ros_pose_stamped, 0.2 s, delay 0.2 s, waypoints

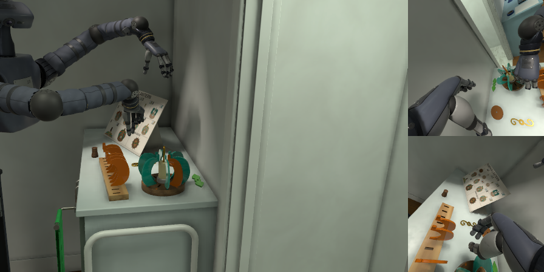R 523 37 1152, 0 5 -100, -13 99 5, 12, tips 15 33 125, 24 61 126, 6 60 126, -10 40 66, -22 39 59. L 579 220 1361, 1 0 -100, -87 50 -1, 96, tips 15 12 123, 21 -106 124, 4 -106 125, -13 -107 122, -28 -104 102. Base. Camera 961 -1422 1592, -9 95 -28, 99 11 5
right_pose: {position: {x: 0.5228, y: 0.0371, z: 1.1518}, orientation: {x: -0.064, y: 0.998, z: 0.025, w: 0.001}}
right_gripper: {position: 0.0123}
right_thumb: {thumb_x: 0.0153, thumb_y: 0.0333, thumb_z: 0.1245}
right_index: {index_x: 0.0241, index_y: 0.0609, index_z: 0.1259}
right_middle: {middle_x: 0.0059, middle_y: 0.0605, middle_z: 0.1255}
right_ring: {ring_x: -0.0097, ring_y: 0.0400, ring_z: 0.0663}
right_little: {little_x: -0.0218, little_y: 0.0395, little_z: 0.0590}
left_pose: {position: {x: 0.5793, y: 0.2202, z: 1.3615}, orientation: {x: -0.500, y: 0.866, z: -0.002, w: 0.003}}
left_gripper: {position: 0.0960}
left_thumb: {thumb_x: 0.0151, thumb_y: 0.0120, thumb_z: 0.1231}
left_index: {index_x: 0.0211, index_y: -0.1057, index_z: 0.1242}
left_middle: {middle_x: 0.0040, middle_y: -0.1062, middle_z: 0.1253}
left_ring: {ring_x: -0.0125, ring_y: -0.1069, ring_z: 0.1215}
left_little: {little_x: -0.0281, little_y: -0.1044, little_z: 0.1022}
base: {forward: 0.0000, left: 0.0000, turn_left: 0.000}

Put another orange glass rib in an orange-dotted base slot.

right_pose: {position: {x: 0.4727, y: 0.0621, z: 1.1381}, orientation: {x: -0.168, y: 0.985, z: 0.025, w: -0.004}}
right_gripper: {position: 0.0124}
right_thumb: {thumb_x: 0.0154, thumb_y: 0.0333, thumb_z: 0.1245}
right_middle: {middle_x: 0.0059, middle_y: 0.0599, middle_z: 0.1256}
right_ring: {ring_x: -0.0097, ring_y: 0.0400, ring_z: 0.0658}
right_little: {little_x: -0.0214, little_y: 0.0394, little_z: 0.0583}
left_pose: {position: {x: 0.5794, y: 0.2202, z: 1.3615}, orientation: {x: -0.503, y: 0.864, z: 0.000, w: 0.003}}
left_thumb: {thumb_x: 0.0150, thumb_y: 0.0120, thumb_z: 0.1231}
left_ring: {ring_x: -0.0126, ring_y: -0.1069, ring_z: 0.1215}
base: {forward: 0.0000, left: 0.0000, turn_left: -0.001}
